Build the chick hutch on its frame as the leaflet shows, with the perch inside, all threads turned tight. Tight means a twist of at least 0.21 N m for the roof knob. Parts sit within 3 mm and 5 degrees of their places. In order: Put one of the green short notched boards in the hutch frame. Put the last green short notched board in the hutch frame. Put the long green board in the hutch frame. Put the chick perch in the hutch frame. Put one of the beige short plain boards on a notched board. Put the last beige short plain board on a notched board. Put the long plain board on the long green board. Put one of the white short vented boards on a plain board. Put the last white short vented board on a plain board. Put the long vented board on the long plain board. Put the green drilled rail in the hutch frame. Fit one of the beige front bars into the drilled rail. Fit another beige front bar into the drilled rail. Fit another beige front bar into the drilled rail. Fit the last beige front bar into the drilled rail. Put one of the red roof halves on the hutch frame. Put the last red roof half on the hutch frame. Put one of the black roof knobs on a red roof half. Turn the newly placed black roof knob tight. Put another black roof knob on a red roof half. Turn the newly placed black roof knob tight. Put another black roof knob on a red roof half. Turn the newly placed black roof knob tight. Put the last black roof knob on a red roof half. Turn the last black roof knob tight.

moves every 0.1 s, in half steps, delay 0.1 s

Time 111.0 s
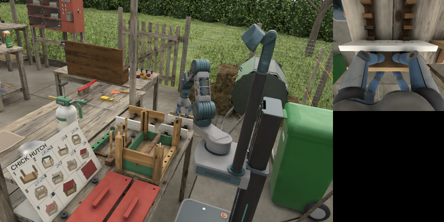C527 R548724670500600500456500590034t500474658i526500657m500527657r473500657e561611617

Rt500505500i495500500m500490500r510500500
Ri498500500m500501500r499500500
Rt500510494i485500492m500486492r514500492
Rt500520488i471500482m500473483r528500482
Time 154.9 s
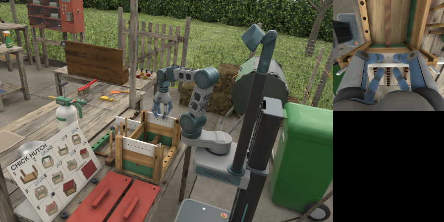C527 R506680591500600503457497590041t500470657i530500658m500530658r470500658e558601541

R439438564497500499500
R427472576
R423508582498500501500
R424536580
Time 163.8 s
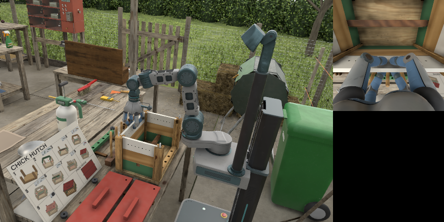C527 R467688561500600500410500457016t500482655i518500656m500517656r483500656e535602548

R500500500t500515492i473499483m500473482r527499482
Rt500505497i490500495m500490495r510500495
Rt500499500i501500500m500501500r499500500
Rt500497500i503500500m500503500r497500500
Rt500496500i505500500m500505500r495500500
Rt500491501i509500500m500511500r489500500
Rt500489502i510500501m500512501r488500501
Rt500494501i506500501m500507501r493500501
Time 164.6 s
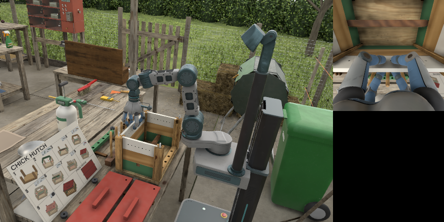C527 R467688561500600500410500457028t500476656i524500656m500523657r477500657e535602548

R500496500t500494501i507500501m500507501r493500501
R500476500t500490500i511500500m500510500r489500500
R500454500500502500500i510500500
R501444502500518500500
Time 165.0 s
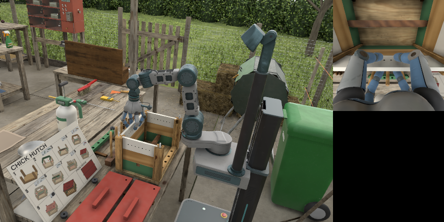C527 R467686561500600500410500457050t500465658i534500657m500534658r466500658e536602548

R499446503500538500500m500503500
R491458504501554502500
R483470505501562502500
R473478508499566503500
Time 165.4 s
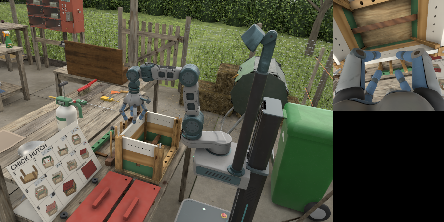C527 R466674561499600500402499481062t500459657i540500657m500540657r459500657e537602547

R464482512499568503500
R453488517500568504500
R445492518500568504500
R440496522498568505500
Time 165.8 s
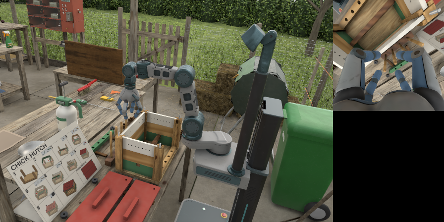C527 R459670564497600501405497531062t500459657i540500657m500540657r459500657e531604547

R438498523498566505500
R440502522498566505500
R445504518499568507500
R451508517497568508500
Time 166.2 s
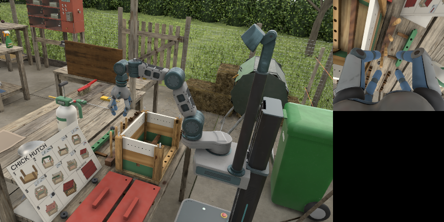C527 R445670569495600501432496574062t500459657i540500657m500540657r459500657e518609550

R456512515496566506500
R459520516496566506500
R460524513496568506500
R464528514495568504500
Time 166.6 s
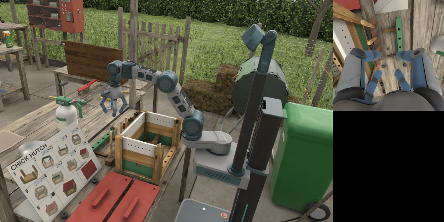C527 R434673572492600503484496599062t500459657i540500657m500540657r459500657e508616554

R468534512495568504500
R472540510495566504500
R476544506495566504500
R481550506494568505500
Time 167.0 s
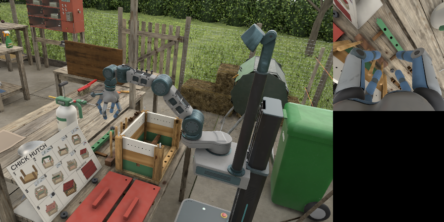C527 R428680575491600503528499596062t500459657i540500657m500540657r459500657e504621555

R482552508494568505500
R484554507494566505500
R485554505495564504500
R488546503495556504500
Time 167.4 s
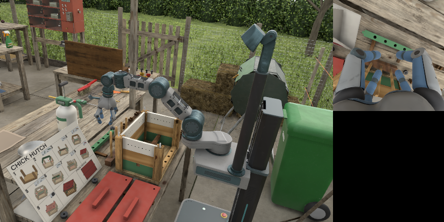C527 R424691576490599503571505570062t500459657i540500657m500540657r459500657e500625556

R491534504495542504500
R495518502497522503500
R498506501501508502500
hold
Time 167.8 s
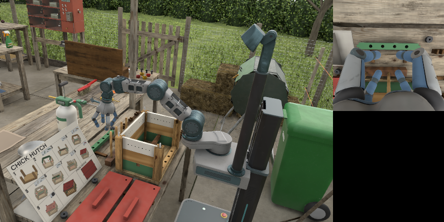C527 R422699577489599503589509544062t500459657i540500657m500540657r459500657e499628556

hold
hold
hold
hold
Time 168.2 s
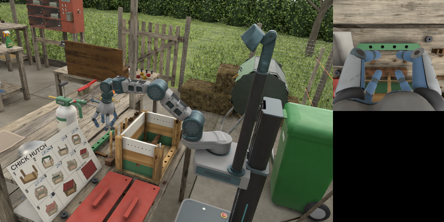C527 R422699577488599504590509543062t500459657i540500657m500540657r459500657e499628555

R495518502
R487540506
R480568509
R474586510
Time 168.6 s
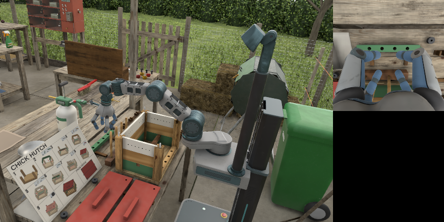C527 R420705578488599504590509543062t500459657i540500657m500540657r459500657e497630556

R475588509
R482578508
R489568505e481546502
R493560503
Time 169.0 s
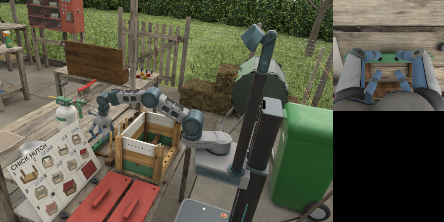C527 R415723579489599504590508543062t500459657i540500657m500540657r459500657e491641559

R496548500
R496534502
R499518503
hold
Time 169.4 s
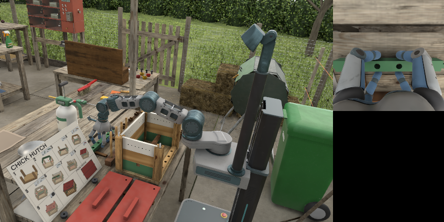C527 R414733580489599504590509543062t500459657i540500657m500540657r459500657e489648559

R500500500
hold
Rt500506500i495500500m500494500r506500500
Rt500512500i489500500m500488500r512500500
Rt500512500i489500500m500488500r512500500
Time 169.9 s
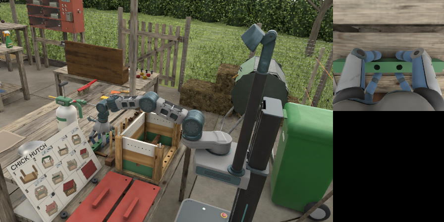C527 R414733580488599504590509543056t500463657i538500657m500537657r462500657e489648559

Rt500510500i489500500m500489500r511500500
Rt500508496i488500495m500487494r513500494
Rt500517491i474500487m500472485r527500486
R500498500t500525486i463500478m500461476r538500477
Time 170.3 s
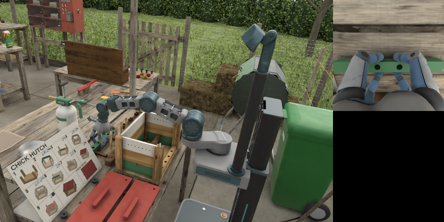C527 R414733580488599504590509543043t500469658i531500658m500531658r468500658e489648559

R502476499i465500479m500463477
R504450498t500523488i466500480m500464478r536500479
R514420496
R526398490
